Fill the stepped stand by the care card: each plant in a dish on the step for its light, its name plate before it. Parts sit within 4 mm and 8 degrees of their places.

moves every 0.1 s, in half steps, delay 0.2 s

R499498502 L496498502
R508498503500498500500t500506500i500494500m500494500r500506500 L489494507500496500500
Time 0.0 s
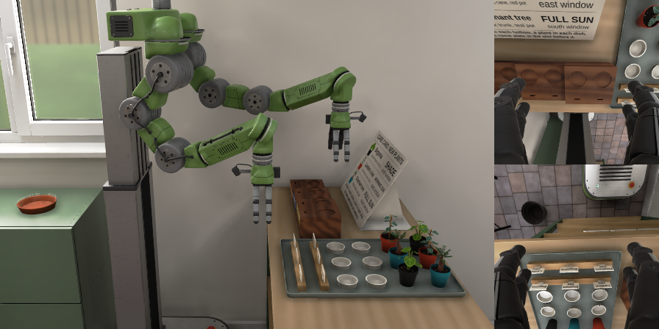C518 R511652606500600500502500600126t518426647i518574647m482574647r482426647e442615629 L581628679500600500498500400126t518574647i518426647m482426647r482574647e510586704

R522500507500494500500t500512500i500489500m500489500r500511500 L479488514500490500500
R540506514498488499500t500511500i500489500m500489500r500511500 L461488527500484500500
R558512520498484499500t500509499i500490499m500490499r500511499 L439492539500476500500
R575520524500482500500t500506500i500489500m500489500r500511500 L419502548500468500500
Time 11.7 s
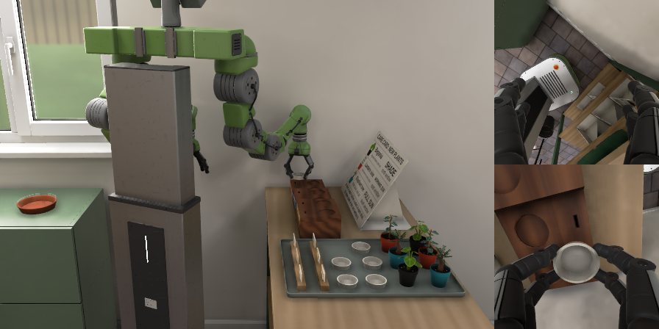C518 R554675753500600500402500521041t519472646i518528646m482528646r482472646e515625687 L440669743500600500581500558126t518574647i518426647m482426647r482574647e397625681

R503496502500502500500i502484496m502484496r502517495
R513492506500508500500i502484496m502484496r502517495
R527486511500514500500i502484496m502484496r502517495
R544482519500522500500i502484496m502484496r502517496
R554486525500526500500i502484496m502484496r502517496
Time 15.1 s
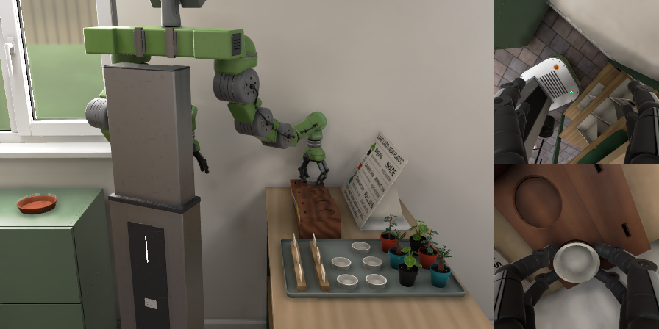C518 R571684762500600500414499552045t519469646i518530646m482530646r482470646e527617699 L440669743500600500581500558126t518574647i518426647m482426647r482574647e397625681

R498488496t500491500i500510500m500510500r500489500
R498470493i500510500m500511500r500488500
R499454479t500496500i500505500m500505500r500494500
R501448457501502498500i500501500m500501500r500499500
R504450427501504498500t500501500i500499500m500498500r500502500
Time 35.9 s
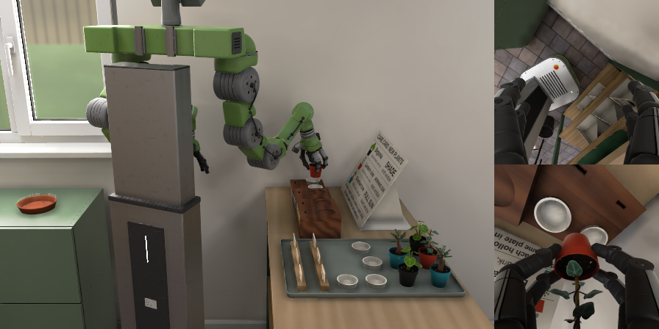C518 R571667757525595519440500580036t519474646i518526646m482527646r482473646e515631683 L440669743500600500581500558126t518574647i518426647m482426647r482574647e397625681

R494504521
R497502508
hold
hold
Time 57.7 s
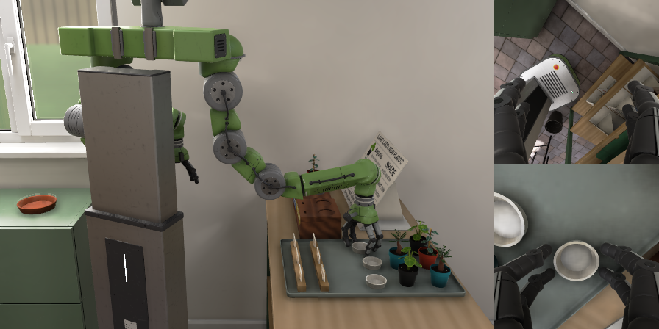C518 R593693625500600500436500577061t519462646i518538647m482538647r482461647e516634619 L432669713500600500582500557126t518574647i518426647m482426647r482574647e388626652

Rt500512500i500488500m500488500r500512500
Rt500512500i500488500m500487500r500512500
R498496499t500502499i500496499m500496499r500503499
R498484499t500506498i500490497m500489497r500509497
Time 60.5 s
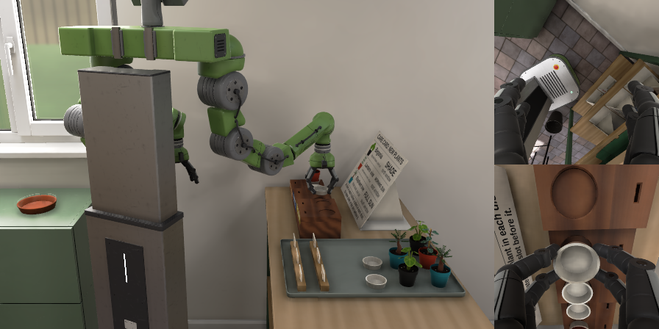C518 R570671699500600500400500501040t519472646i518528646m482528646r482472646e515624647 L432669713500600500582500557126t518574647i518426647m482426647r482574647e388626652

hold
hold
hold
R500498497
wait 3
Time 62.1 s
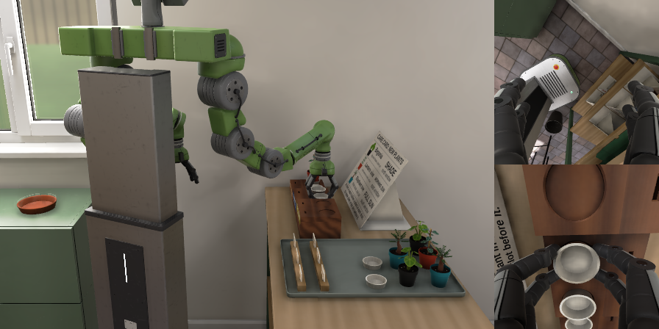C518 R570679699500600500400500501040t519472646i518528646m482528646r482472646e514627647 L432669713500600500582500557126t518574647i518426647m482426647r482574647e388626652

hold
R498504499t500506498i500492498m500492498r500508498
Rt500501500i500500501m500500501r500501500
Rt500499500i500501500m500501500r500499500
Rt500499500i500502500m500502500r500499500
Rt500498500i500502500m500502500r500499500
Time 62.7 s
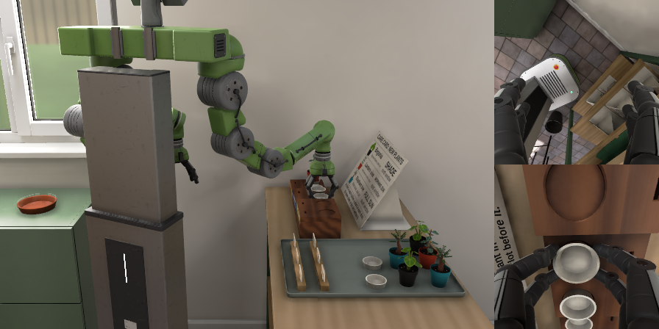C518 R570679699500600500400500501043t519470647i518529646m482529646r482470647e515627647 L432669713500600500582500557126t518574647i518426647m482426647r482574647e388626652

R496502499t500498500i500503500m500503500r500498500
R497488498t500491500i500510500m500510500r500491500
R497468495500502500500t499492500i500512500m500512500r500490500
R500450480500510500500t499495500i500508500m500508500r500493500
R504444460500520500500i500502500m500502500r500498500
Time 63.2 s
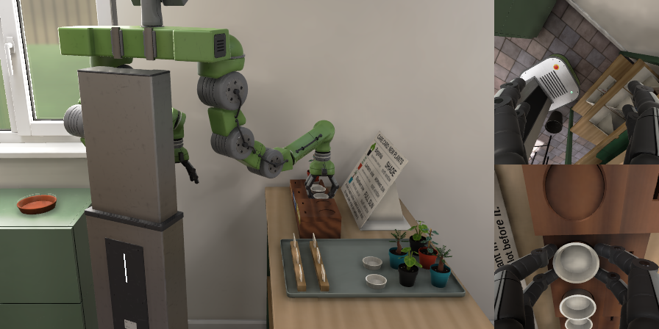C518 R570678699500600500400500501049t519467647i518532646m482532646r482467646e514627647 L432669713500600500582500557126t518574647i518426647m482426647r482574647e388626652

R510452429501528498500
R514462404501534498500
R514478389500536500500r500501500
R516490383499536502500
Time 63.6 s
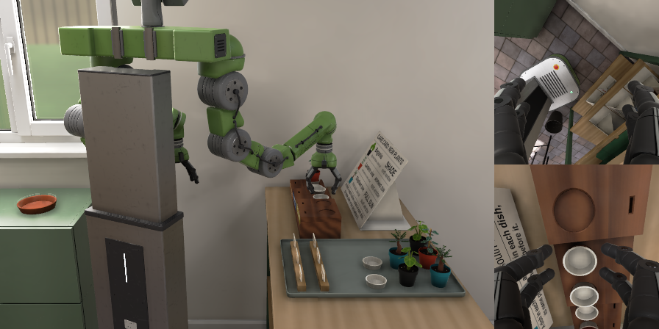C518 R571668691501600501401501513062t518462646i518539646m482539646r482461646e513625643 L432669713500600500582500557126t518574647i518426647m482426647r482574647e388626652

R517500381499536502500
R519504382499538502500
R519510382497536500500
R520512381498536499500
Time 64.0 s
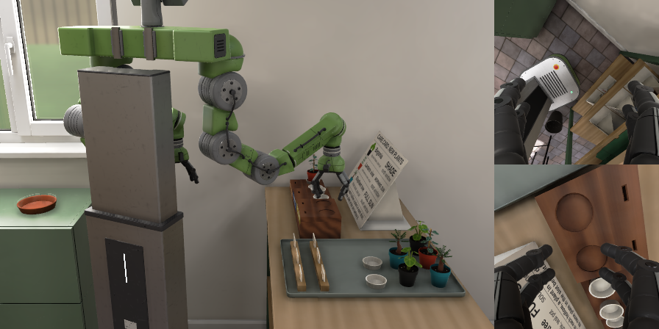C518 R575666665501600502409501541061t518462646i518539646m482539646r482461646e509628629 L432669713500600500582500557126t518574647i518426647m482426647r482574647e388626652

R520514381498536499500
R519516382499536502500
R519516382497536500500
R520518384497536500500
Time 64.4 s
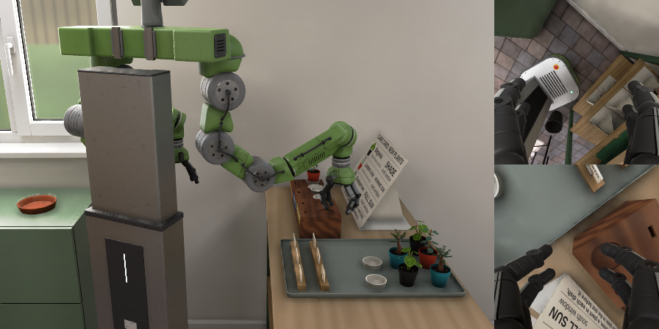C518 R579668641502600501422501563061t518462646i518539646m482539646r482461646e507630622 L432669713500600500582500557126t518574647i518426647m482426647r482574647e388626652

R522518385498534499500
R522518385498534499500
R520516384498534499500
R520518384497534500500
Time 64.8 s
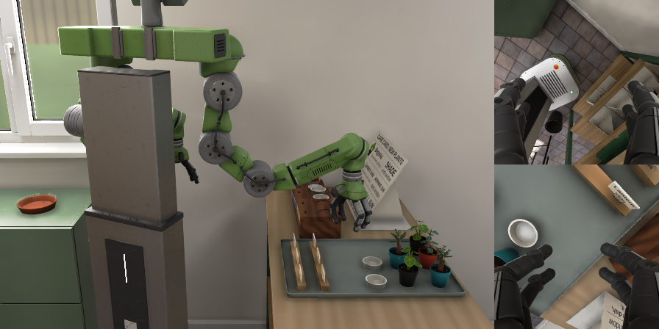C518 R583672620501600501438500578061t518462646i518539646m482539646r482461646e509631617 L432669713500600500582500557126t518574647i518426647m482426647r482574647e388626652

R522518385497534500500
R522516388500534500500
R522516398500530500500
R518516410497526500500
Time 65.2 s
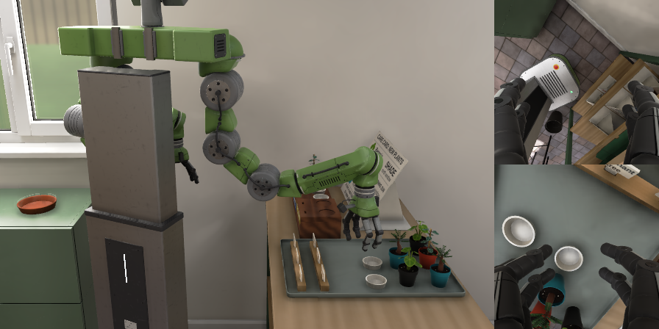C518 R588676593501600500462500592061t518462646i518539646m482539646r482461646e515631608 L432669713500600500582500557126t518574647i518426647m482426647r482574647e388626652

R514512427497522500500
R510510445498518499500
R506508464498512499500
R502506478500506500500
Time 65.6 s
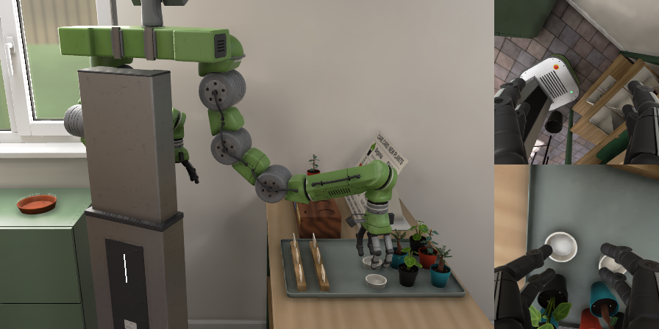C518 R592679577500600500478500597061t518462646i518539646m482539646r482461646e520629603 L432669712500600500582500557126t518574647i518426647m482426647r482574647e388626652

R500502490
hold
R499498502498500499500
hold
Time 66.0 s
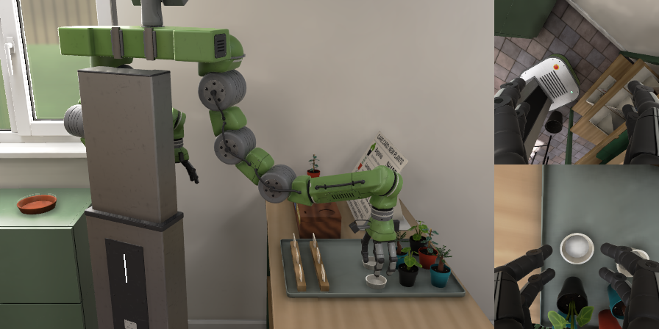C518 R593681572499600501483499599061t518462646i518539646m482539646r482461646e522629600 L432669712500600500582500557126t518574647i518426647m482426647r482574647e388626652

R497500500
R499516502
R499532502500502500500
R500544500
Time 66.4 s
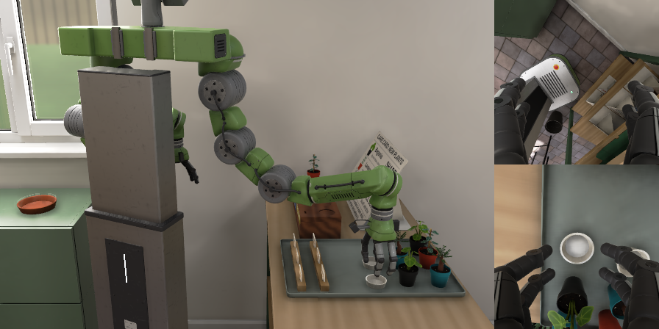C518 R593681572500600500483500599061t518462646i518539646m482539646r482461646e522629600 L432669712500600500582500557126t518574647i518426647m482426647r482574647e388626652

R500544500
R497536500500500497500
R497522500
hold
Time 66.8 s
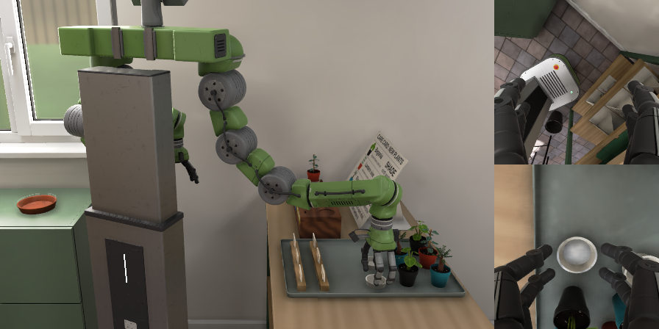C518 R593691572499600500484500599061t518462646i518539646m482539646r482461646e522631601 L432669712500600500582500557126t518574647i518426647m482426647r482574647e388626652

R497502500
hold
hold
hold
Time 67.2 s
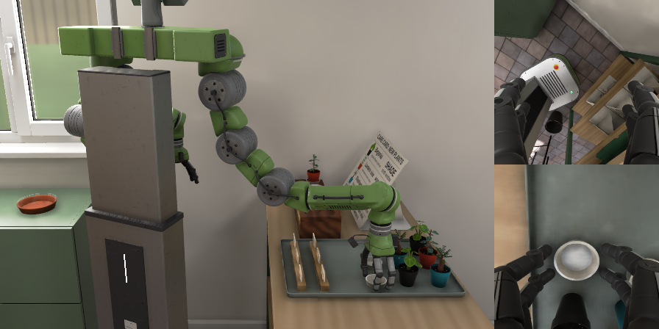C518 R593693572500600500484500599061t518462646i518539646m482539646r482461646e521631601 L432669712500600500582500557126t518574647i518426647m482426647r482574647e388626652

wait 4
Rt500506500i500494500m500494500r500506500
R499500502t500511500i500489500m500489500r500511500
Rt500512500i500488500m500488500r500512500
R497500500t500512500i500488500m500488500r500512500
Rt500501500i500499500m500499500r500505500
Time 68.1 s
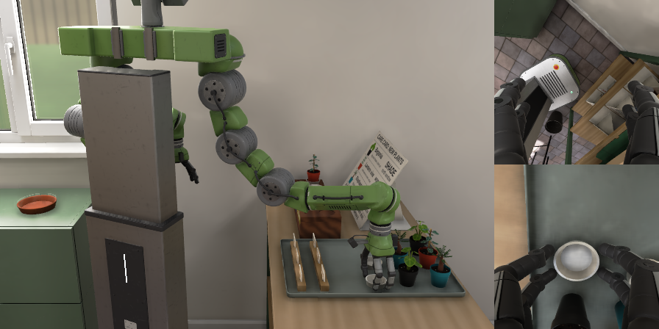C518 R593693572500600500484500599051t518467647i518534646m482534646r482466646e521631601 L432669712500600500582500557126t518574647i518426647m482426647r482574647e388626652

R497496500t500505498i500493498m500493498r500506498
R497486500t500509497i500486496m500486496r500512496
R498470503t500513496i500481495m500481495r500516495
R490454515
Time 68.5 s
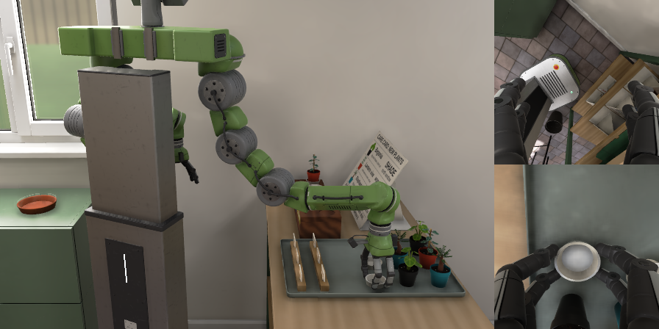C518 R593692572500600500484500599044t518471647i518531646m482530646r482472646e521631601 L432669712500600500582500557126t518574647i518426647m482426647r482574647e388626652

R482444532m500483496
R474442556i500483496m500484496
R469444578500500500500
R467452594
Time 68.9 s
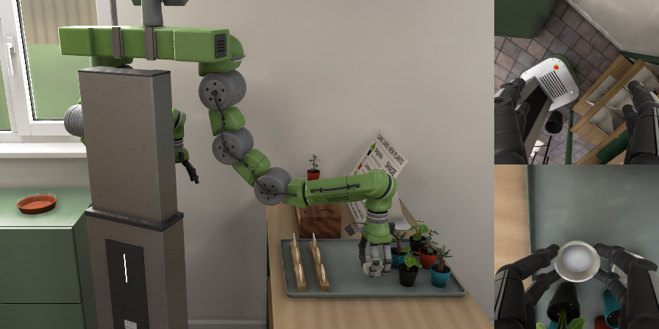C518 R590682579501600499484501599042t518471646i518530646m482529646r482472646e517632604 L432669712500600500582500557126t518574647i518426647m482426647r482574647e388626652

R469460601
R473468606
R476474608
R476478608
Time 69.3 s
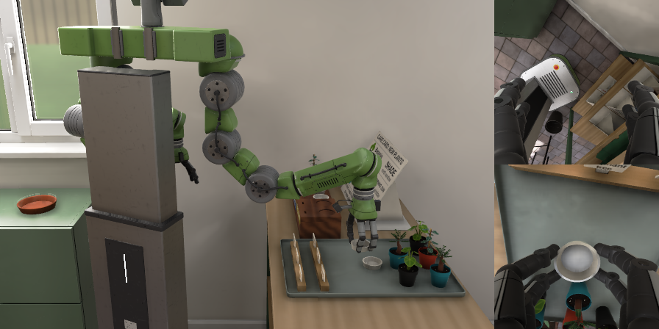C518 R584673599502600499484501599042t518472646i518530646m482529646r482472646e510633612 L432669713500600500582500557126t518574647i518426647m482426647r482574647e388626652

R477480610e482488529 Le500502500
R479482611
R479484611
R477486610
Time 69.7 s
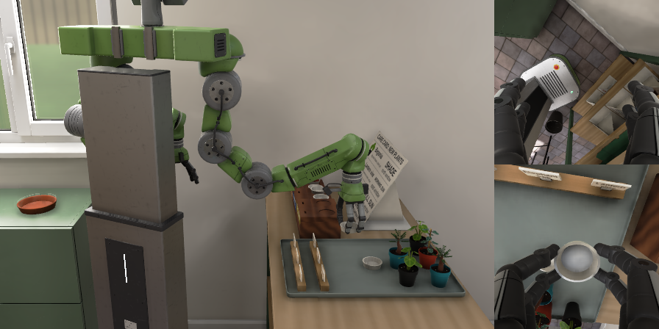C518 R580669621501600499484501599042t518472646i518530646m482529646r482472646e506631618 L432669713500600500582500557126t518574647i518426647m482426647r482574647e388626652

R479486611
R479488611
R477490610
R477492610504500501500
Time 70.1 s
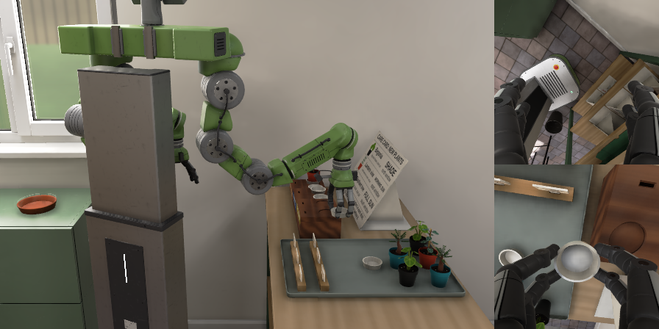C518 R577667641501600499484502599042t518472646i518530646m482529646r482472646e506631622 L432669713500600500582500557126t518574647i518426647m482426647r482574647e388626652

R478492605
R481492595
R481494582502498501500
R485496567
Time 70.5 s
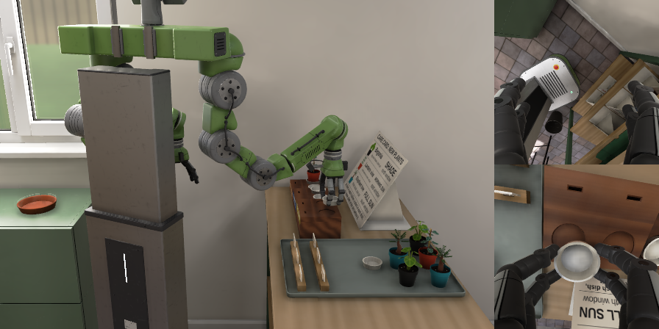C518 R572666666501600499484501599042t518472646i518530646m482529646r482472646e509630631 L432669713500600500582500557126t518574647i518426647m482426647r482574647e388626652

R488498551502500501500
R491502534
R495502519
R497500508
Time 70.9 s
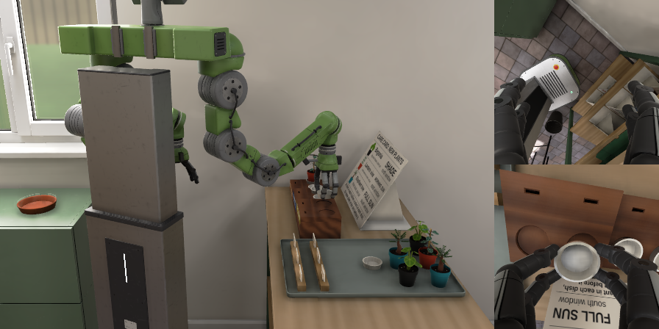C518 R570666678500600499484500599042t518472646i518530646m482529646r482472646e511629636 L432669713500600500582500557126t518574647i518426647m482426647r482574647e388626652

hold
hold
hold
hold
R498512496
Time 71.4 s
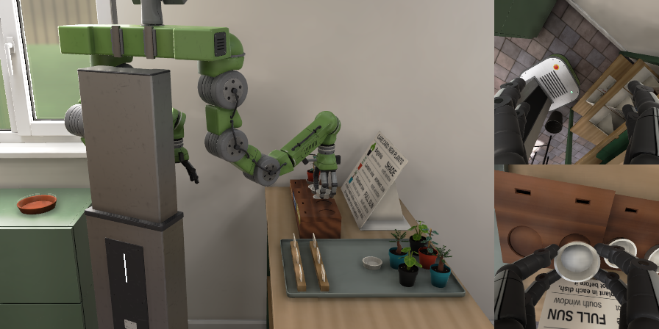C518 R570666679500600500484500599042t518472646i518530646m482529646r482472646e511629637 L432669713500600500582500557126t518574647i518426647m482426647r482574647e388626652

R498524493
R497528495e492512494
R497526498501500498500e492508494
R498520499
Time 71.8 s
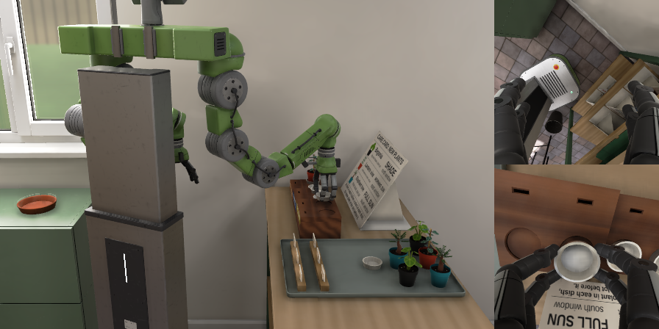C518 R570670678499600500484500599042t518472646i518530646m482529646r482472646e510631636 L432669713500600500582500557126t518574647i518426647m482426647r482574647e388626652

R497514498
R498506499
hold
hold
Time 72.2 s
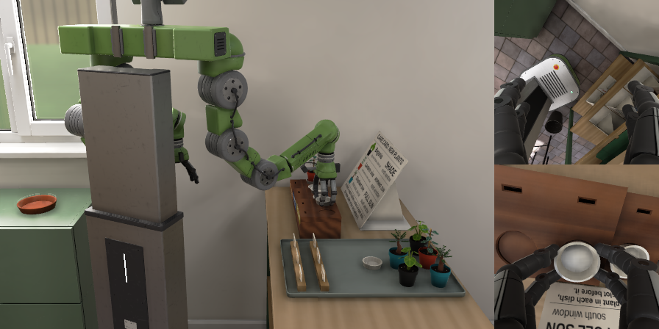C518 R570673678500600500484500599042t518472646i518530646m482529646r482472646e509632635 L432669713500600500582500557126t518574647i518426647m482426647r482574647e388626652

hold
R498502499t500506498i500491498m500492498r500508498
R498504499t500501500i500500501m500499500r500501500
Rt500499500i500501500m500501500r500499500
Rt500499500i500502500m500502500r500499500
Rt500498500i500503500m500502500r500498500
R497502498t500497500i500503500m500502500r500497500
R497488498t500491500i500509500m500508500r500490500
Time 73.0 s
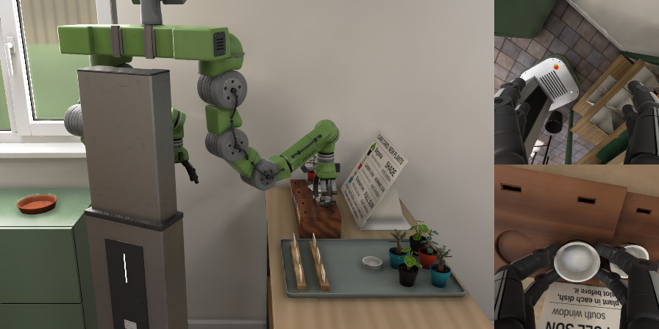C518 R570673678500600501484500599046t519470646i518532646m482531646r482470646e509633635 L432669713500600500582500557126t518574647i518426647m482426647r482574647e388626652

R498472496t500490500i500510500m500510500r500489500
R502458481t500494500i500506500m500506500r500493500
R505458461500500497500t500499500i500501500m500502500r500498500
R511464435501500496500i500498500m500499500
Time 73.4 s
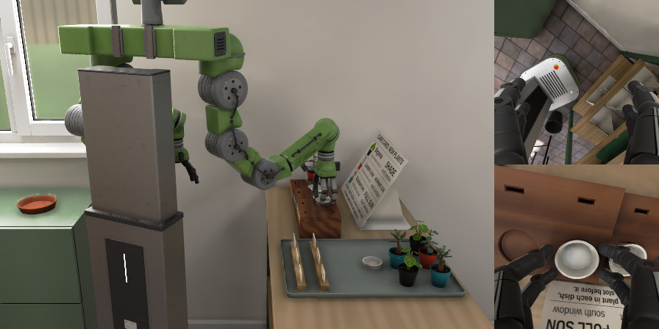C518 R570670678500600500484500599063t519461646i518540646m482539646r482461646e510631635 L432669713500600500582500557126t518574647i518426647m482426647r482574647e388626652

R514474411
R518488397
R520500394498500499500
R524510392
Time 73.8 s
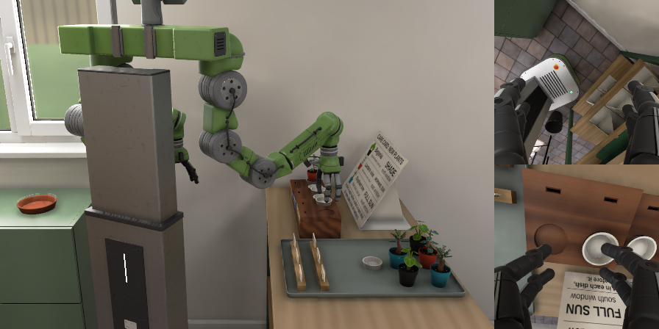C518 R572663663502600501484499599062t519461646i518539646m482539646r482461646e507629628 L432669713500600500582500557126t518574647i518426647m482426647r482574647e388626652

R526516393
R530522394
R533524396
R536526399497500500500
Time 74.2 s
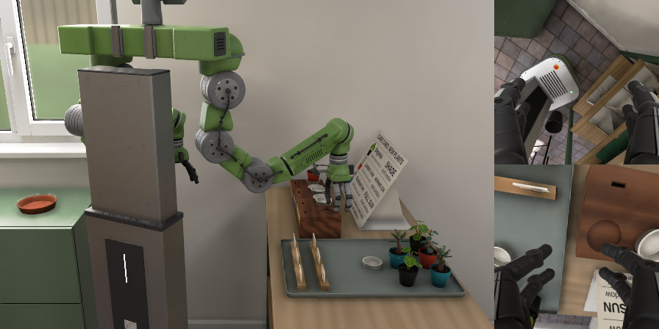C518 R577666641503600501484499599061t519461646i518539646m482539646r482461646e506631622 L432669713500600500582500557126t518574647i518426647m482426647r482574647e388626652

R538528400
R541530403
R542530408
R540528420497500500500
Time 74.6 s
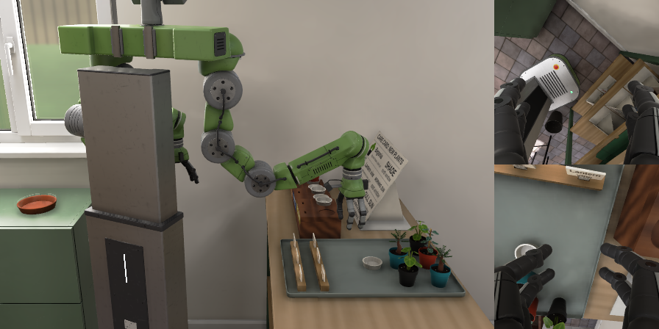C518 R585672620502600501484499599061t519461646i518539646m482539646r482461646e511632617 L432669713500600500582500557126t518574647i518426647m482426647r482574647e388626652

R537524430
R530520445497500500500
R523516457499500502500
R515512474
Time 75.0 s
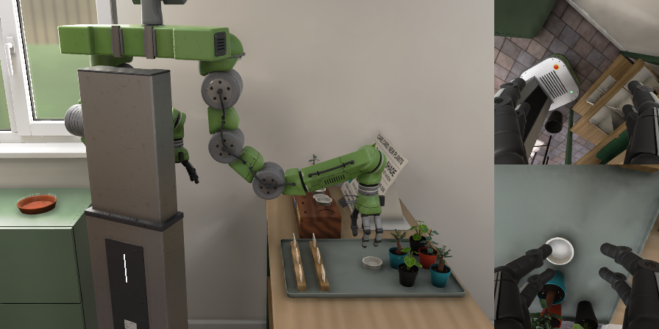C518 R593678604501600500484500599061t519461646i518539646m482539646r482461646e519630612 L432669712500600500582500557126t518574647i518426647m482426647r482574647e388626652

R510508485
hold
hold
hold
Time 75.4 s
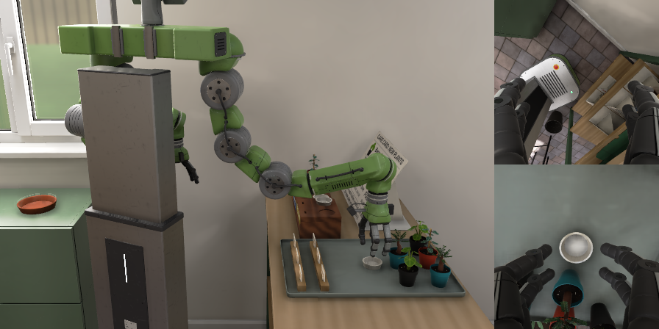C518 R597681599499600500483500599061t519461646i518539646m482539646r482461646e521630610 L432669712500600500582500557126t518574647i518426647m482426647r482574647e388626652

R497516500
R497534500
R496548499
R497548500
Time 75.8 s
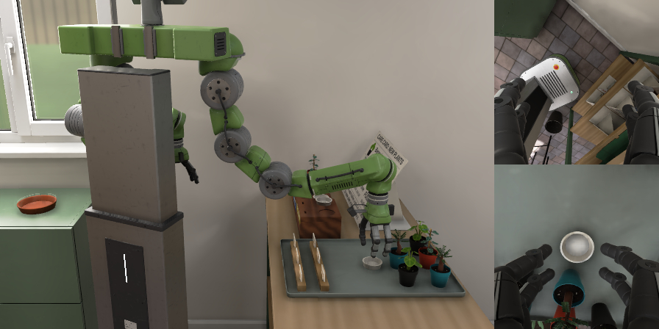C518 R597683599500600500483500599061t519461646i518539646m482539646r482461646e521630610 L432669713500600500582500557126t518574647i518426647m482426647r482574647e388626652

R497538500
R497522500
hold
hold
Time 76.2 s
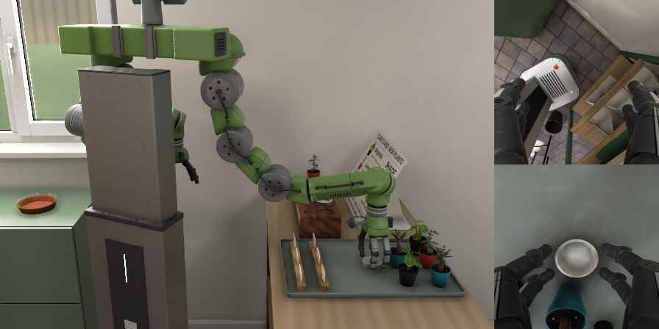C518 R597692599500600500484500599061t519461646i518539646m482539646r482461646e520632611 L432669713500600500582500557126t518574647i518426647m482426647r482574647e388626652

R497498500
hold
Rt500503500i500497500m500497500r500503500
R498500499t500508500i500492500m500492500r500508500
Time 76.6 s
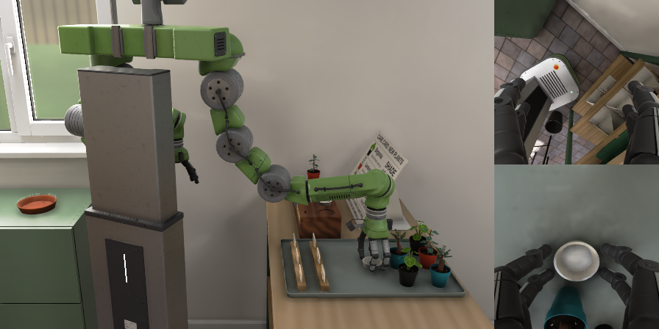C518 R596693599500600500483500599061t519461646i518539646m482539646r482461646e520632611 L432669713500600500582500557126t518574647i518426647m482426647r482574647e388626652

R498502499t500512500i500488500m500488500r500512500
Rt500512500i500488500m500488500r500512500
Rt500512500i500489500m500488500r500511500
Rt500502500i500498500m500497500r500502500
R497496500t500505498i500491498m500491498r500508498
